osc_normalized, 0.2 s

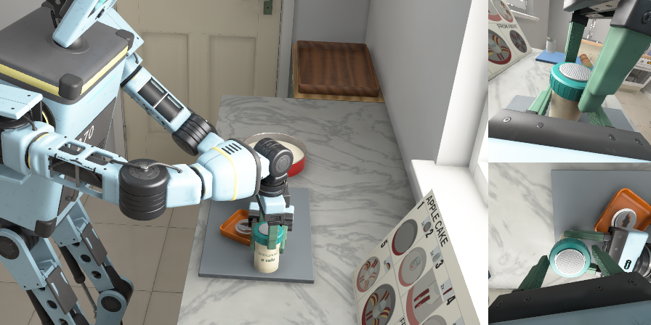R 577 -100 115, 0 -1 -100, -41 91 -1, 81. L 579 -101 75, 11 -97 -20, -99 -12 -1, 58. Camera 775 -1301 1045, -18 84 -52, 97 23 3

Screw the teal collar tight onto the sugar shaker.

[0.000, 0.000, 0.000, 0.001, -0.001, -0.005, -0.06, 0.000, 0.000, 0.000, 0.000, 0.000, 0.000, 0.13]
